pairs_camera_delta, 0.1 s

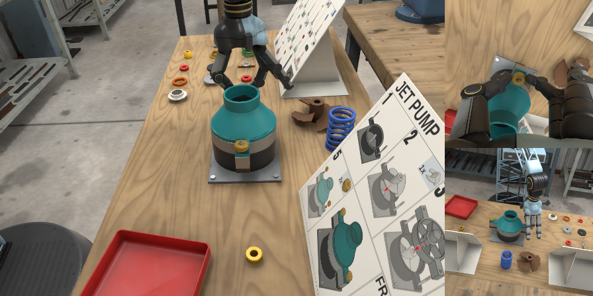R 50 -146 845, 9 78 62, 96 -24 16, 26, tips 0 -26 175, 30 106 172, 0 23 177, -30 106 171. Base. Camera 536, -9 -78 -62

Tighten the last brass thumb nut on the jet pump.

position x=+0 y=+0 z=+0 rotation rx=-1.9 ry=-18.1 rz=-14.2 grip=-2 thumb thumb_x=+0 thumb_y=+0 thumb_z=+0 index index_x=+0 index_y=+1 index_z=-1 middle middle_x=+0 middle_y=-1 middle_z=+0 ring ring_x=+0 ring_y=+0 ring_z=+1 | base forward=+0 left=+0 turn_left=+0.0
